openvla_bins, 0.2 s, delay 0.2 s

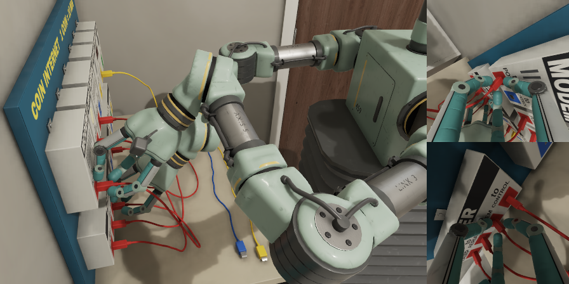R -199 130 762, -73 64 25, 65 52 56, 24, tips 0 -20 147, 17 10 147, -17 10 146. L -174 63 582, -71 67 23, -65 -50 -57, 24, tips 0 19 146, 17 -10 147, -17 -11 147. Base. Camera 1504, 0 -81 -58

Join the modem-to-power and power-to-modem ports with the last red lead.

147 118 127 130 130 125 53 128 129 128 128 128 128 128 128 128 146 117 126 128 129 126 55 128 127 128 128 128 128 128 128 128 128 128 128
